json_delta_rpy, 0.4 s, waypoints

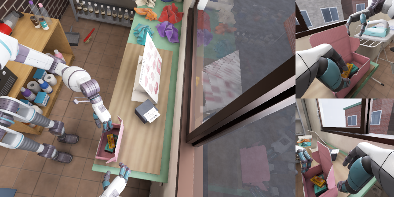R 658 -167 1006, -21 60 -77, 78 58 24, 52, tips 22 21 153, 30 94 155, 6 94 155. L 521 50 943, -1 -42 -91, -88 44 -19, 24, tips 21 -36 153, 30 -80 155, 6 -80 154. Base. Camera 730 -200 1949, 3 44 -90, 98 16 11

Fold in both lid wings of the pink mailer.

{"right": {"position": {"x": 15.8, "y": 14.3, "z": -12.0}, "rotation": {"roll": 1.7, "pitch": 7.3, "yaw": -5.5}, "thumb": {"thumb_x": 0.0, "thumb_y": -0.3, "thumb_z": 0.0}, "index": {"index_x": 0.0, "index_y": -0.8, "index_z": -0.1}, "middle": {"middle_x": 0.0, "middle_y": -0.7, "middle_z": -0.1}}, "left": {"position": {"x": -2.5, "y": -6.3, "z": -12.5}, "rotation": {"roll": -5.9, "pitch": 2.9, "yaw": 16.3}, "thumb": {"thumb_x": 0.2, "thumb_y": 0.2, "thumb_z": -0.3}, "index": {"index_x": 0.0, "index_y": 0.4, "index_z": -0.7}, "middle": {"middle_x": 0.0, "middle_y": -0.5, "middle_z": -0.2}}, "base": {"forward": 0.0, "left": 0.1, "turn_left": 0.0}}
